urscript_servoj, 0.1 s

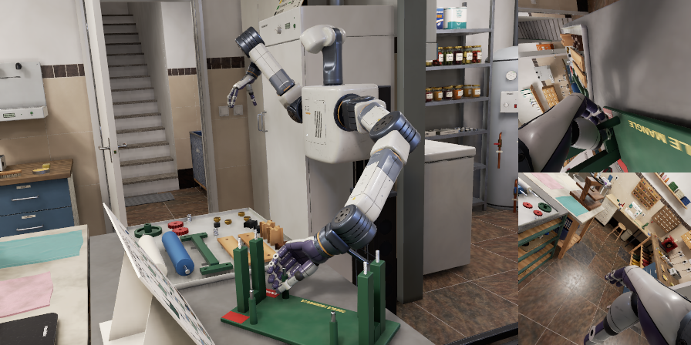R joints 148 15 74 104 68 95 57, 194 -595 380, 0 0 -100, 100 0 0, 96, tips 15 -12 123, 21 106 124, 4 106 125, -13 107 122, -28 104 102. L joints 82 71 -122 46 -1 66 -2, 551 607 39, 79 -2 -62, 15 97 16, 0, tips 16 -42 123, 21 -55 125, 4 -47 124, -13 -47 122, -28 -50 110. Torso joints 746. Base. Camera 914 1488 501, -34 -92 -20, -93 36 -6
servoj([2.5813, 0.2702, 1.2844, 1.8126, 1.1851, 1.6558, 0.9906]) # right
rq_move(0) # right
set_thumb([0.015, -0.012, 0.123]) # right
set_index([0.021, 0.106, 0.124]) # right
set_middle([0.004, 0.106, 0.125]) # right
set_ring([-0.013, 0.107, 0.122]) # right
set_little([-0.028, 0.104, 0.102]) # right
servoj([1.4271, 1.2427, -2.1324, 0.7951, -0.0197, 1.1528, -0.0433]) # left
rq_move(255) # left
set_thumb([0.016, -0.042, 0.123]) # left
set_index([0.021, -0.055, 0.125]) # left
set_middle([0.004, -0.047, 0.124]) # left
set_ring([-0.013, -0.047, 0.122]) # left
set_little([-0.028, -0.050, 0.110]) # left
set_torso([0.746])
set_base([0.000, 0.000, 0.0000])

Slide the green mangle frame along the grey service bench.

servoj([2.5836, 0.2743, 1.2833, 1.8099, 1.1843, 1.6564, 0.9894]) # right
servoj([1.4384, 1.2561, -2.1354, 0.8219, -0.0315, 1.1401, -0.0407]) # left
rq_move(254) # left
set_thumb([0.019, -0.070, 0.108]) # left
set_index([0.020, -0.036, 0.116]) # left
set_middle([0.005, -0.041, 0.120]) # left
set_ring([-0.012, -0.047, 0.122]) # left
set_little([-0.028, -0.049, 0.110]) # left
set_base([0.000, 0.000, 0.0001])
